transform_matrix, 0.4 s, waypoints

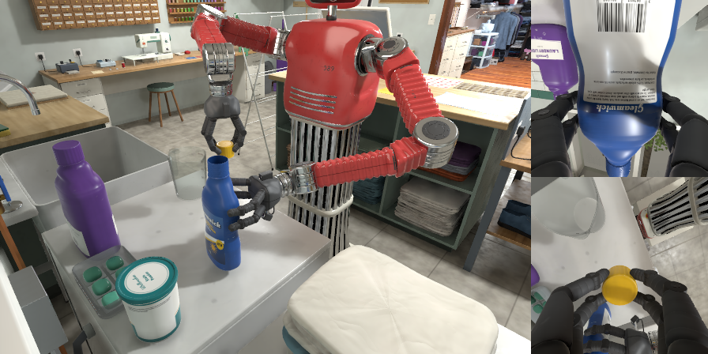R 549 42 209, 0 0 -100, -91 40 0, 27, tips 19 -21 146, 18 22 146, -18 23 146, -18 -22 146. L 707 223 169, 98 -21 0, 21 98 0, 102, tips 19 59 147, 18 -59 147, -18 -59 147, -18 59 147. Camera 1073 732 582, -62 -62 -48, -71 71 0
right matrix: -0.404 -0.915 0.002 0.549 -0.915 0.404 0.002 0.042 -0.003 -0.001 -1.000 0.209; gripper: 0.027; thumb: 0.019 -0.021 0.146; index: 0.018 0.022 0.146; middle: -0.018 0.023 0.146; ring: -0.018 -0.022 0.146
left matrix: -0.005 0.209 0.978 0.707 -0.001 0.978 -0.209 0.223 -1.000 -0.002 -0.005 0.169; gripper: 0.102; thumb: 0.019 0.059 0.147; index: 0.018 -0.059 0.147; middle: -0.018 -0.059 0.147; ring: -0.018 0.059 0.147

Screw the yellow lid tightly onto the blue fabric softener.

right matrix: -0.035 -0.999 -0.008 0.546 -0.999 0.035 0.000 0.060 0.000 0.008 -1.000 0.311; gripper: 0.012; thumb: 0.018 0.009 0.131; index: 0.018 -0.020 0.121; middle: -0.018 -0.020 0.121; ring: -0.018 0.021 0.120
left matrix: -0.003 0.297 0.955 0.637 -0.006 0.955 -0.297 0.157 -1.000 -0.007 -0.001 0.172; gripper: 0.087; thumb: 0.018 0.023 0.145; index: 0.018 -0.004 0.139; middle: -0.018 -0.005 0.139; ring: -0.018 0.005 0.139
